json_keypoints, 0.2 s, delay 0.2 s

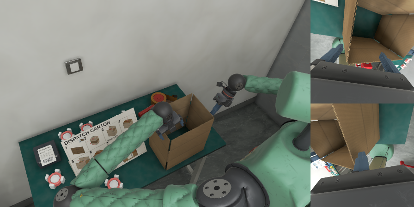R 505 -253 297, 4 50 -87, -7 -86 -50, 0. L 525 23 320, -2 -34 -94, -7 -94 35, 110. Base. Camera 5 567 1375, 51 -41 -75, -59 -81 5
{"right": {"points": [500.4, -312.4, 400.7, 506.0, -244.0, 301.7, 504.7, -261.3, 291.7]}, "left": {"points": [527.7, 64.5, 432.3, 520.1, -37.5, 342.0, 529.4, 83.8, 297.2]}, "base": [0.0, 0.0, 0.000]}

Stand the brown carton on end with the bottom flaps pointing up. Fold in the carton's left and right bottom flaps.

{"right": {"points": [501.7, -292.2, 397.1, 507.3, -218.8, 301.7, 506.1, -235.6, 290.9]}, "left": {"points": [524.2, 34.0, 431.3, 517.7, -68.0, 341.0, 525.6, 53.5, 296.3]}, "base": [-0.1, 0.0, 0.000]}
